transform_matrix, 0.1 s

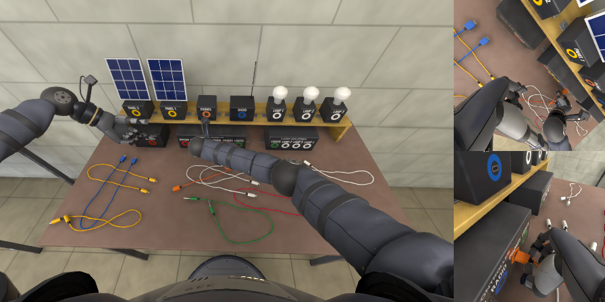R 607 -5 26, 49 2 -87, 1 -100 -1, 5, tips 17 33 106, 19 60 108, 6 45 62, -10 43 56, -22 42 51. L 533 265 231, -3 -97 -26, -25 -24 94, 71, tips 15 12 123, 15 -104 124, 6 -44 74, -10 -40 66, -21 -39 60. Base. Head 0 53. Camera 123 0 656, 61 0 -80, 0 -100 0
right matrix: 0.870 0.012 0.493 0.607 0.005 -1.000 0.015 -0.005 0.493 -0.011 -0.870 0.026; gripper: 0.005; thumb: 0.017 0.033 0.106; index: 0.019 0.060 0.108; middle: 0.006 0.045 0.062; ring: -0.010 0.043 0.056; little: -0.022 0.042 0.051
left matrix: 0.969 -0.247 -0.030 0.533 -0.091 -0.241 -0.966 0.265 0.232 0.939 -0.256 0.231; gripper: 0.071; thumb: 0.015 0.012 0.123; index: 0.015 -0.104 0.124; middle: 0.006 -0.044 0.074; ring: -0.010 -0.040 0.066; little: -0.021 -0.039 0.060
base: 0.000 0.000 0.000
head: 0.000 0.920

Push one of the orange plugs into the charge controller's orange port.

right matrix: 0.865 0.013 0.502 0.617 0.006 -1.000 0.016 -0.004 0.503 -0.011 -0.864 0.027; gripper: 0.000; thumb: 0.020 0.049 0.097; index: 0.022 0.043 0.097; middle: 0.006 0.044 0.062; ring: -0.010 0.043 0.055; little: -0.021 0.042 0.051
left matrix: 0.969 -0.246 -0.030 0.533 -0.091 -0.241 -0.966 0.265 0.231 0.939 -0.255 0.230; index: 0.015 -0.106 0.124
